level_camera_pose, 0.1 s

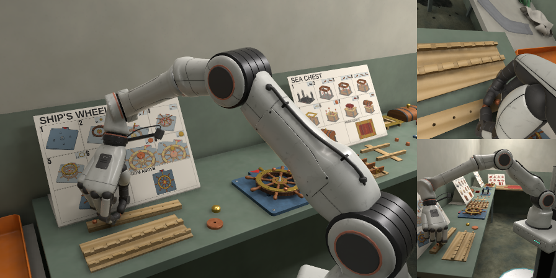R -247 588 878, 4 99 14, -34 15 -93, 0, tips 24 54 155, 27 79 157, 9 61 93, -14 58 83, -30 58 75. Base. Camera 603, 0 38 92, 100 1 0
R438647469504599514466515407000t500500500i500500500m500500500r500500500l500500500 B500500500

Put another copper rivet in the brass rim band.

Rt501506497i501495498m500502498r499502498l500501498
